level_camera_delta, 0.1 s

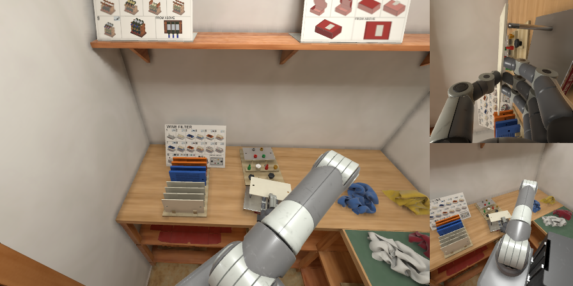R 286 832 514, 23 19 96, -4 98 -19, 0, tips 0 -12 175, 30 10 177, 0 10 177, -30 10 178. Base. Head -35 41. Camera 1852, 0 66 75, 100 0 0

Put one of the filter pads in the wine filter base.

R500501500500500500500t500518491i500492496m500492496r500490496 B500500500
